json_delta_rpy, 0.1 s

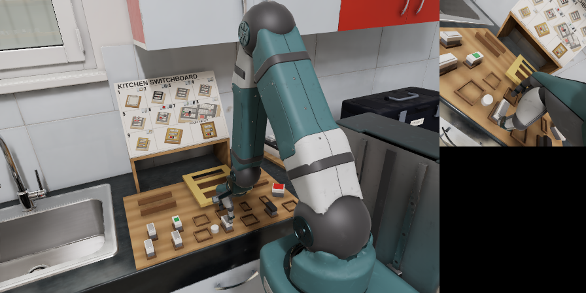R 58 -418 70, 0 -2 -100, -4 -100 2, 36, tips 15 12 124, 16 82 126, 6 44 74. Base. Camera 358 267 652, -36 -83 -42, -91 42 -6

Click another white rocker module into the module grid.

{"arm": {"position": {"x": -0.5, "y": -0.1, "z": -6.7}, "rotation": {"roll": 0.2, "pitch": 0.3, "yaw": 0.3}}}
